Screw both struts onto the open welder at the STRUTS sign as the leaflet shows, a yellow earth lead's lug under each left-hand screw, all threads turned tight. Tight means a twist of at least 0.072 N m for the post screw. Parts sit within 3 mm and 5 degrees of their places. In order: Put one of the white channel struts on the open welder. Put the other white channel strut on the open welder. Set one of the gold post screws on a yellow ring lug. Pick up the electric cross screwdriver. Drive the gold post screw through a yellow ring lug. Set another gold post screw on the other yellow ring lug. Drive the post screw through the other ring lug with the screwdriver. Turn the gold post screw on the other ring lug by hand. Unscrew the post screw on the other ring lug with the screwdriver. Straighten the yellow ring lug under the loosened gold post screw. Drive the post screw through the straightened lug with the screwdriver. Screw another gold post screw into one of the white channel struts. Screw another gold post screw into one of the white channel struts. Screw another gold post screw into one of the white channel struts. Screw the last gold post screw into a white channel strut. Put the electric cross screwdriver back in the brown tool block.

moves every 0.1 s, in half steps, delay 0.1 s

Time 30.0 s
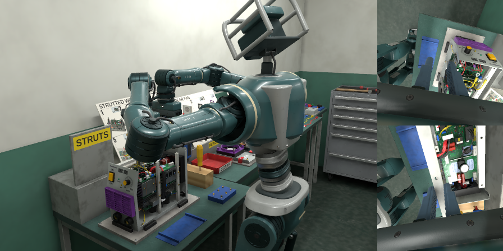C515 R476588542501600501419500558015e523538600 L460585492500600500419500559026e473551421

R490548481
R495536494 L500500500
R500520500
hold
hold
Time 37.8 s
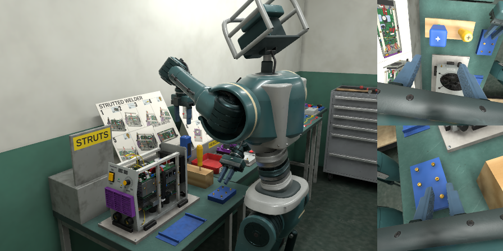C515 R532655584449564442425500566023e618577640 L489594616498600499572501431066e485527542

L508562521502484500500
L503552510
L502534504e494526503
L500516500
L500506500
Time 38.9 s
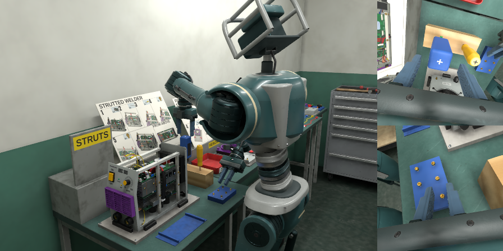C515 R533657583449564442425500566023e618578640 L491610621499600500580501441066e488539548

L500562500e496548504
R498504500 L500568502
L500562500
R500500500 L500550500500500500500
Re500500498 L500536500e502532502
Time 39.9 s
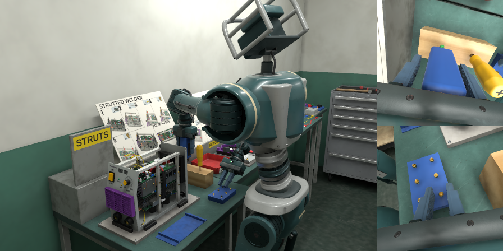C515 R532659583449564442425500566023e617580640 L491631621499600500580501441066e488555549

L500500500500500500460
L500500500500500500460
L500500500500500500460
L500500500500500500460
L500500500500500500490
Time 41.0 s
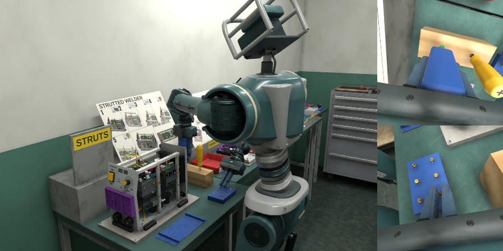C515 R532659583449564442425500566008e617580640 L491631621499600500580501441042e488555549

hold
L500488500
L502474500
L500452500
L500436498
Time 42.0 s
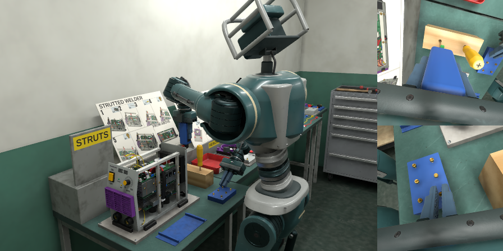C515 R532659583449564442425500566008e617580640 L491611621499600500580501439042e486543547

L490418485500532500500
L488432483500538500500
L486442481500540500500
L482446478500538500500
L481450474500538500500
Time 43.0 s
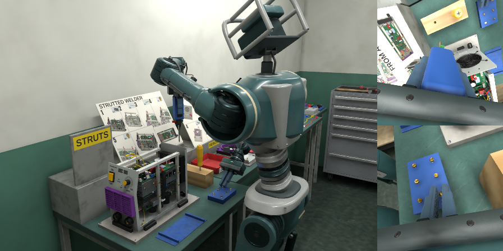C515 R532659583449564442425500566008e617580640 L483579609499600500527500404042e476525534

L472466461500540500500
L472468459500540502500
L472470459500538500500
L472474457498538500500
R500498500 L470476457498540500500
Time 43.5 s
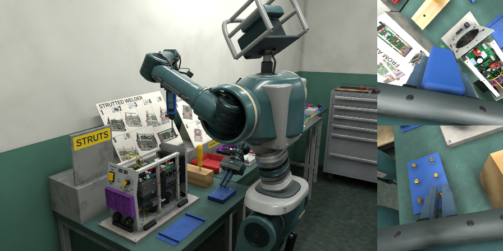C515 R533659583449564442425500566008e617580640 L476570599499600501492501400042e468521524

R500490500 L470476457500540500500
R500480500 L469478455500538500500
R500468498 L469480453500538500500
R498456498 L469482453500540500500
R493438495 L469484453500540500500
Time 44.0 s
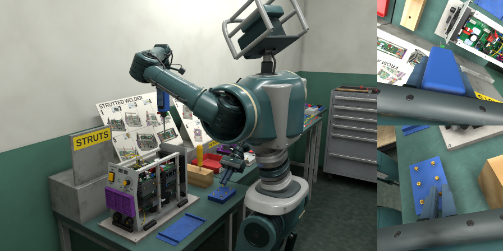C515 R532655583449564442425500566008e618577640 L468565587499600500457500409042e461520513

R487422487498498500500 L467486453500540500500
R476410476 L467486453498538500500
R465404467498496502500 L467488453498538500500
R452404461498494502500e463488516 L469490453500540500500
R445408455496494502500e447496517 L469490451500540500500
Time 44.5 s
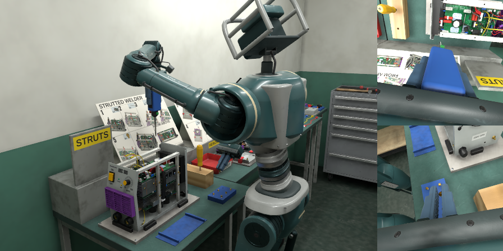C515 R528635579450564441424500565008e618570642 L460562575499600500428499430042e456521501

R439416450496494500500e430502519 L467492451500540500500
R437422448496496500500 L467492451500538500500
R432426444498496502500 L467494453500538500500
R428430443498496502500 L469494453498540500500
R426434443498496502500 L469494451498540500500
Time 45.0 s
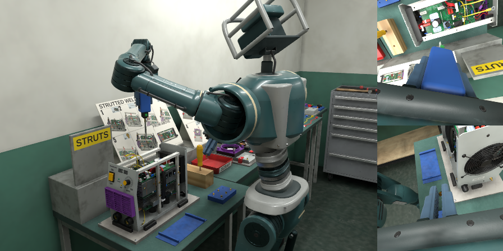C515 R513613566453562438421501561008e599571646 L451560562499600501408499460042e452524489

R424438443 L469496451500540500500e495506454
R422442441498498500500e382486482 L467498451500538500500
R420444440500498500500e381478474 L467496451500538500500
R418448440e386478465 L469496453500540500500e502498456
R418452438e393478456 L469498453498540500500e506496455
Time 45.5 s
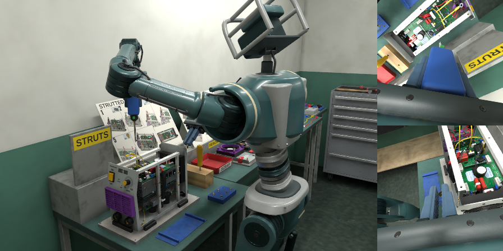C515 R493598551455562436419501558008e568569643 L443560549499600500400499495042e450526477

R418456438502500500500 L469498451498540500500e504502459
R416460438 L469500451500540500500
R412464438502500500500 L467502451500538500500
R412468438502500500500 L467502451500538500500
R412476438502500500500 L467502447500538500500
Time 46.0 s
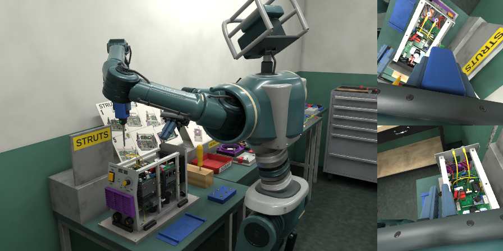C515 R471587534455564437419500558008e541563628 L435560536499600500405500531042e451528466

R410484439 L464502443500538500500
R414498442502500502500 L462504441498530500500
R423514449 L462506443498522500500
R442532463 L471506455500512500500
R462542480 L481502470
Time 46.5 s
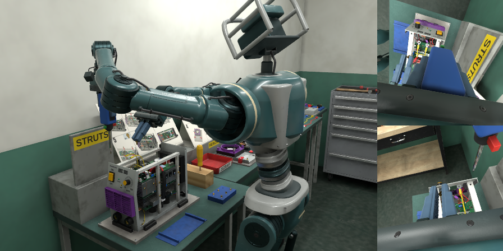C515 R448584518456565438418499557008e524560607 L425562521500600499418500557042e452532457

R481542494 L491498487
R494534501
R500520502 L502498500
L502498500500502500500
hold
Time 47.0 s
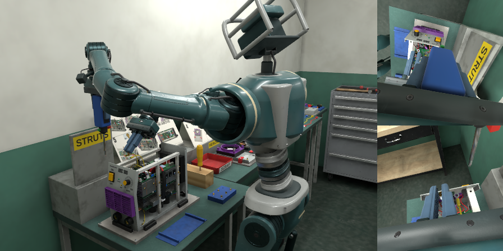C515 R443593515455565438418499558008e523564601 L423562517500600499419500559042e453533454

hold
R493500507
R485500512
R479502514500500498500
R475504516
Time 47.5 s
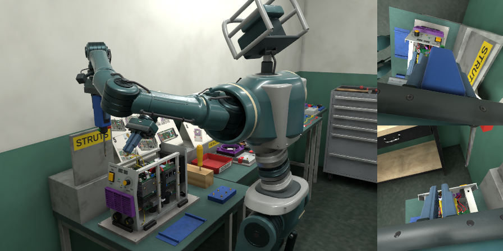C515 R442593516455565438418499558008e522565601 L423562517500600499419500559042e453534454

R481504514
R489506509
R496506502
R500508500
R502508500
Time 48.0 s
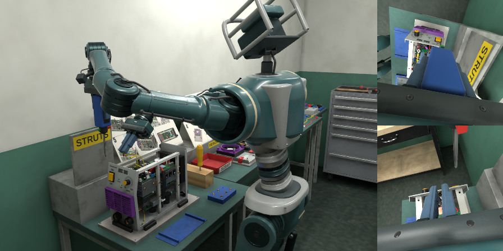C515 R438594519456565438418499558008e522565599 L423562517500600499419500559042e453534454

R500510502
R500510500
R500512500
R500512500502502500500
R500512500502504500500
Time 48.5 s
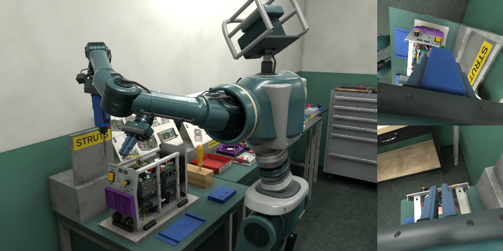C515 R438597519456565438418499558008e522567599 L423562517500600499419500559042e453534454

R498510500500508500500
R494512501500514500500
R490512499500520500500
R488512497500524502500
R488512497500526502500
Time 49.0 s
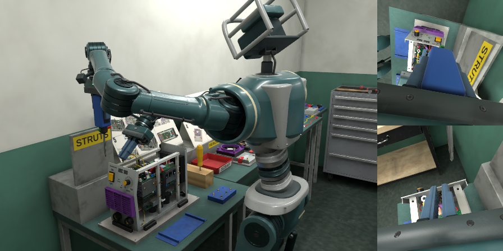C515 R436600519450565443425499566008e522567599 L423562517500600499419500559042e453534454

R488510497500522500500
R489506495500516500500
R492506497500510500500
R496502498500506500500
hold
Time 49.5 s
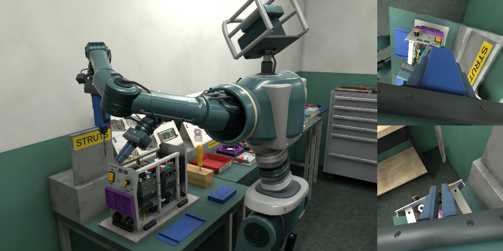C515 R433603518440565453437499578008e521565597 L423562517500600499419500559042e453534454

hold
hold
R496502504
R493504507
R489504509
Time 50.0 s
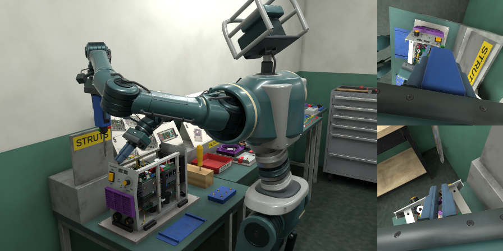C515 R433603519440565454438499578008e521565596 L423562517500600499419500559042e453534454

R489504509
R489504507
R489504507
R490504505
R492502505
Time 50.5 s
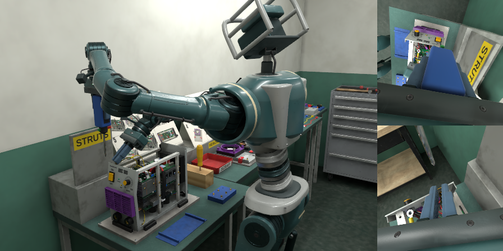C515 R430604521440565453438499578008e521566595 L423562517500600499419500559042e453534454

R494502505
R494500505
R494500505
R494500505
R496502502500498500500
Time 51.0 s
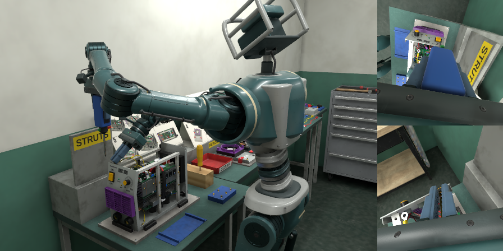C515 R428604522440565453438499578008e520566595 L423562517500600499419500559042e453534454

R500502500500494500500
R500502500500486500500
R500502500500480500500
R500504498500472500500
R502504498500470500500
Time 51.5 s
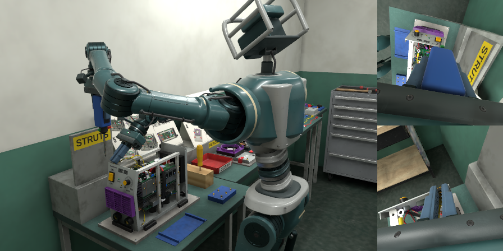C515 R428605522446565447429499571008e520568594 L423562517500600499419500559042e453534454

R502502498498478502500
hold
R500500500500498500500
hold
R500498500
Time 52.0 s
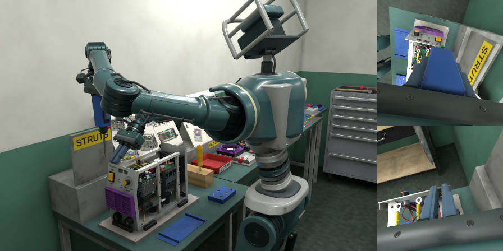C515 R428605522453565440421499561008e520570591 L423562517500600499419500559042e453534454

hold
hold
R500496500
R500492500
R500486500
R502480500
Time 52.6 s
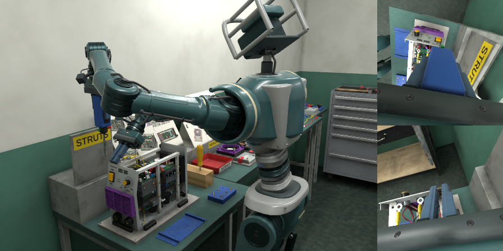C515 R428604522453565440421499561008e520570591 L423562517500600499419500559042e453534454

R502470500
R500462500
R500462500
R504470498
R512482497500494500500
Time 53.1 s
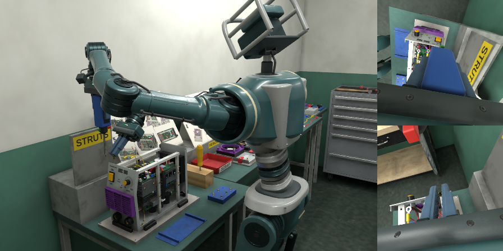C515 R428596522453565440421499561008e519566592 L423562517500600499419500559042e453534454

R520490494500488500500
R527494489500480500500
R535494485500474500500
R540496482500472500500
R541496484500470500500
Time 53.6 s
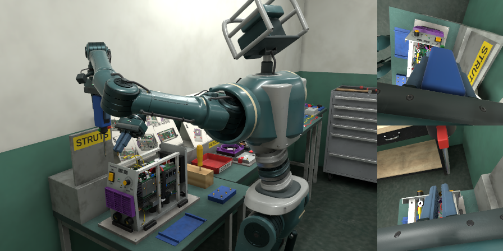C515 R434593520461565435414499550008e520565594 L423562517500600499419500559042e453534454

R535496487500474500500
R529498489500480500500
R521502492500488500500
R514506497
R506504497500498498500
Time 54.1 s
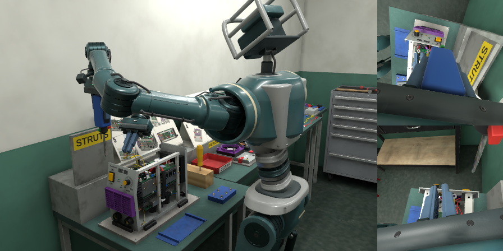C515 R442593516475565428405499532008e520567594 L423562517500600499419500559042e453534454

R502502500
hold
hold
R490502503
R482504506
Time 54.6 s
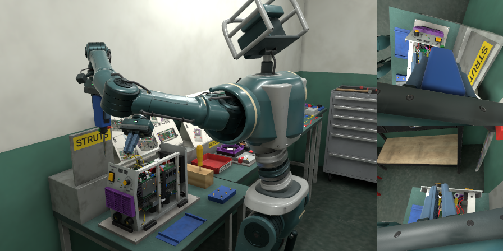C515 R443594516476565428405499531008e521567594 L423562517500600499419500559042e453534454

R475506509
R471508509
R479510508
R488508503
R496508502
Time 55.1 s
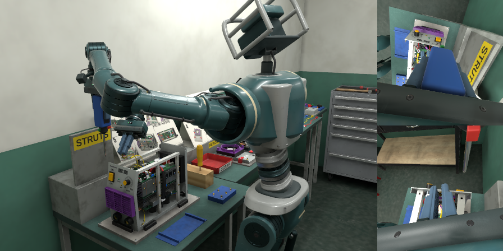C515 R437595518476565428405500531008e519567589 L423562517500600499419500559042e453534454

R498508500
R500510500
R500510500
R500510500
R500510500
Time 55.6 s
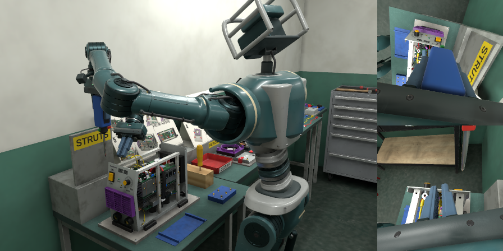C515 R436598518476565428405499531008e519568588 L423562517500600499419500559042e453534454

R500510500
R498510502
R494510505500502500500
R490510505500506500500
R488510505500508500500
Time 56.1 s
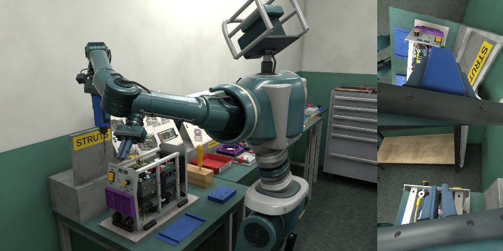C515 R436600519476565428405499532008e519569587 L423562517500600499419500559042e453534454

R488510503500508500500
R492506503
R496504502500504502500
hold
R500500500
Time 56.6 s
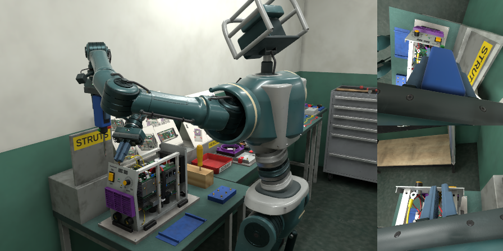C515 R433602519471565430407499537008e519569587 L423562517500600499419500559042e453534454

hold
hold
hold
R492502497500502500500
R483506496500506500500
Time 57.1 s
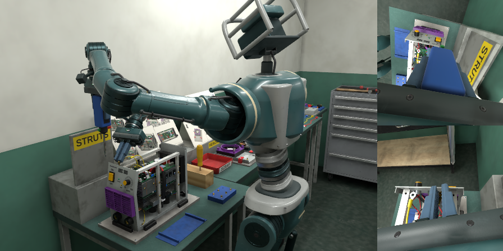C515 R433602519471565430407499537008e519570587 L423562517500600499419500559042e453534454

R484506500500508500500
R488504505500510500500
R491504509500508500500
R493502509500506500500
R495502507500506500500
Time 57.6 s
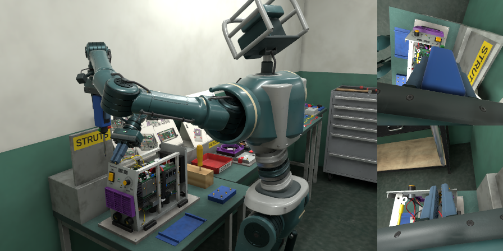C515 R429604520466565432410499543008e518569585 L423562517500600499419500559042e453534454

R495502507500506500500
R495502507500506500500
R496500504
R498500502500504500500
R500500500500506500500
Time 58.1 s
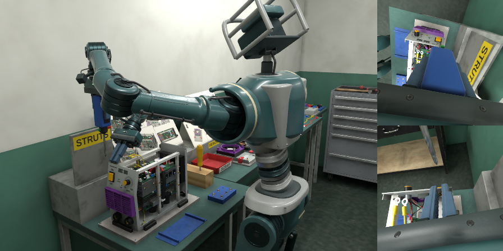C515 R428604522463565433412499548008e519570586 L423562517500600499419500559042e453534454

R500502500
R500504500
hold
R500502500
hold
hold
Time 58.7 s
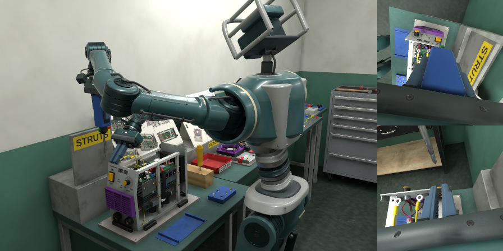C515 R428605522462565434413499550008e519570587 L423562517500600499419500559042e453534454

hold
R500496500
R500490500
R500484500
R500480500
R500472500
R502466500
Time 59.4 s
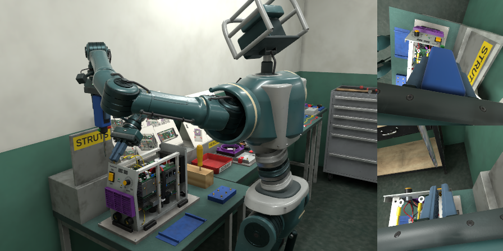C515 R428602522462565434413499550008e519569587 L423562517500600499419500559042e453534454

R508470497
R514480495
R527488489
R537492484
R533498487
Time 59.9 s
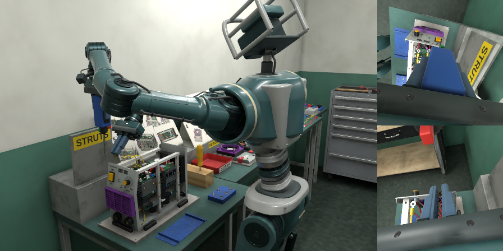C515 R431596520462565435413499550008e519566591 L423562517500600499419500559042e453534454

R521504492
R510506497
R502508500
R500510500
R500510498
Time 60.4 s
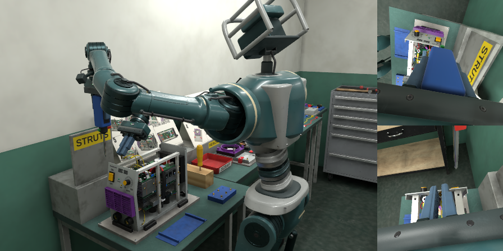C515 R436597519462565434413499550008e521567595 L423562517500600499419500559042e453534454

R502508498
R500506500
R498504502
R496502502
R492504503
